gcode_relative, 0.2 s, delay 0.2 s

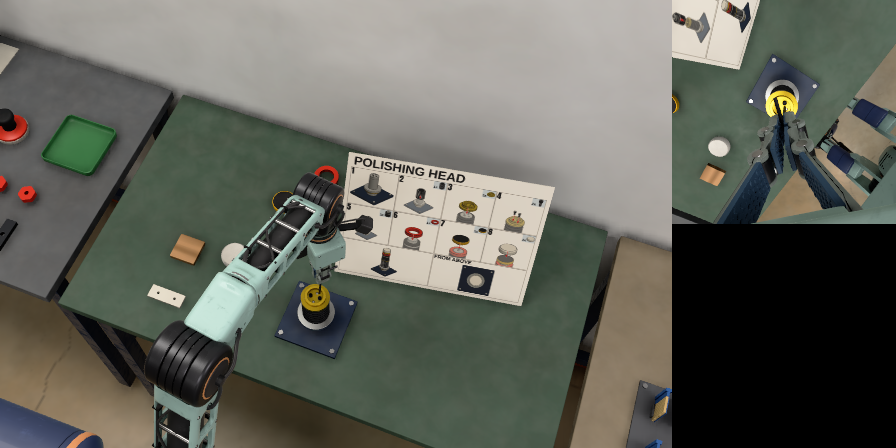R 466 -132 246, 0 0 -100, -80 -60 0, 3. Base. Camera -153 -289 1614, 47 10 -88, 20 -98 0

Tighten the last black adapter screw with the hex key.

G91 G1 X-0.1 Y0.0 Z-8.7 A0.0 B0.0 C-0.3 S0.0
